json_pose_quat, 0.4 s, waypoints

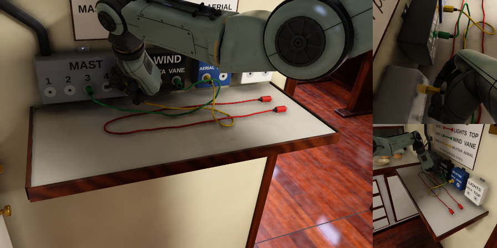R 820 113 52, 63 21 -75, -35 -79 -51, 0, tips 18 42 127, 25 70 130, 8 54 76, -13 51 68. Camera 160 463 415, 65 -55 -52, -62 -79 6
{"arm": {"position": [0.820, 0.113, 0.052], "rotation": [0.198, -0.899, 0.257, -0.293], "gripper": 0.000, "thumb": [0.018, 0.042, 0.127], "index": [0.025, 0.070, 0.130], "middle": [0.008, 0.054, 0.076], "ring": [-0.013, 0.051, 0.068]}}

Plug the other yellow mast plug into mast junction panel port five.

{"arm": {"rotation": [0.200, -0.900, 0.254, -0.294], "thumb": [0.025, 0.062, 0.117], "index": [0.028, 0.051, 0.118], "ring": [-0.013, 0.051, 0.067]}}
